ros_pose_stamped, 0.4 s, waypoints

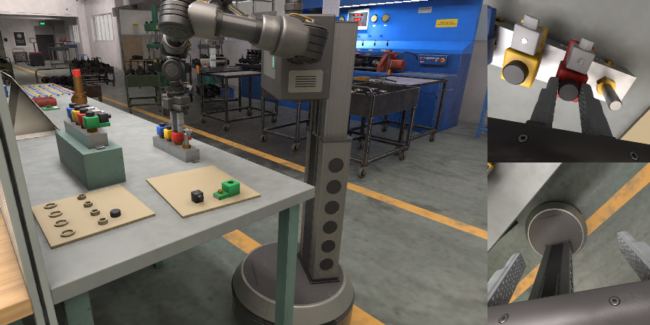R 334 -194 1163, 0 0 -100, 0 -100 0, 110. L 479 55 951, 0 0 -100, -64 77 0, 25. Base. Camera 394 1306 1253, -12 -94 -33, -99 13 0
right_pose: {position: {x: 0.3343, y: -0.1938, z: 1.1628}, orientation: {x: -1.000, y: 0.000, z: -0.001, w: 0.001}}
right_gripper: {position: 0.1100}
left_pose: {position: {x: 0.4789, y: 0.0550, z: 0.9507}, orientation: {x: -0.338, y: 0.941, z: 0.000, w: 0.000}}
left_gripper: {position: 0.0255}
base: {forward: 0.0000, left: 0.0000, turn_left: 0.000}

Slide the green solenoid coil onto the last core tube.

right_pose: {position: {x: 0.3344, y: -0.1938, z: 1.1628}, orientation: {x: -1.000, y: 0.000, z: -0.001, w: 0.001}}
left_pose: {position: {x: 0.4793, y: 0.0549, z: 0.9544}, orientation: {x: -0.338, y: 0.941, z: 0.001, w: 0.000}}
left_gripper: {position: 0.0518}
base: {forward: -0.0002, left: 0.0000, turn_left: 0.000}
